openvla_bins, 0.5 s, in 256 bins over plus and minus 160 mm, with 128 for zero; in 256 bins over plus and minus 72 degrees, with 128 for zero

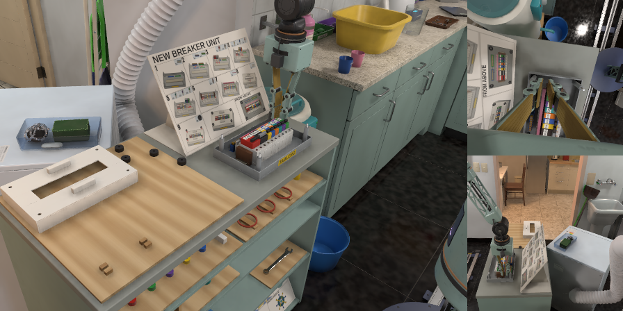R 146 -133 1305, -6 83 55, 75 40 -52, 15. Base. Camera 1511, 6 -83 -55

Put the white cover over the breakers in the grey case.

131 125 130 128 128 128 0 128 128 128
